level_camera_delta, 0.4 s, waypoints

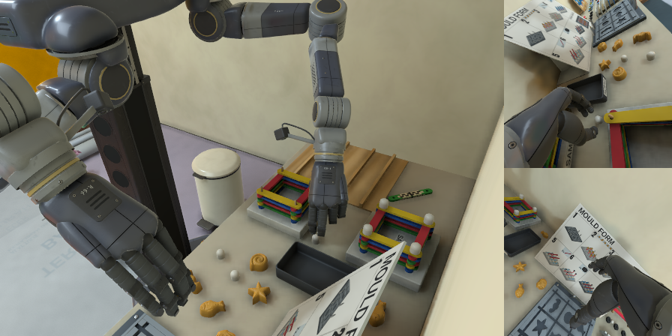R -153 344 280, 0 100 0, 90 0 -43, 96, tips 15 -12 123, 21 106 124, 4 106 125, -13 107 122, -28 104 102. L 104 565 571, 0 100 0, 18 0 98, 26, tips 15 -26 125, 23 -67 126, 6 -67 125, -10 -40 66, -21 -39 59. Base. Camera 1397, -4 58 81, 100 7 0

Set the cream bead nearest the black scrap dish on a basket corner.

R500500499500500500500 L496537492500500500499t500500500l500500500 B500500500
